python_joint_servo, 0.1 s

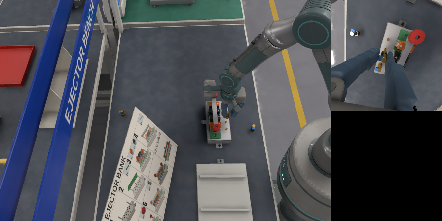R joints 23 28 127 1 26 56, 417 -166 106, -1 1 -100, 99 17 0, 19. Torso joints 269. Base. Camera 469 580 1227, 15 -54 -83, -98 -18 -6
arm.servo_j([0.408, 0.482, 2.213, 0.011, 0.452, 0.981])
arm.gripper.move(0.019)
torso.move(0.269)
base.move(0.000, 0.000, 0.000)

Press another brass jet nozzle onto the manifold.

arm.servo_j([0.410, 0.530, 2.224, 0.016, 0.385, 0.985])
arm.gripper.move(0.010)
